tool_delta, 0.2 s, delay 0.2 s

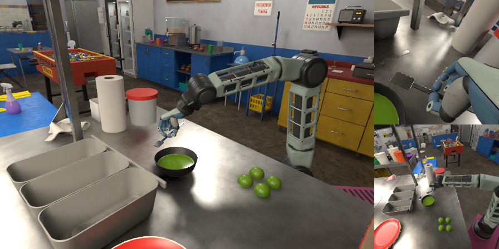R -67 401 782, -13 95 -28, -85 4 53, 0, tips 14 28 91, 16 44 92, 6 37 57, -8 35 51, -18 34 46. Camera 462, 1 41 91, 100 -2 0

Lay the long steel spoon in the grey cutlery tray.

R559501497500505500501t500504499i500497498m500500500l501500499
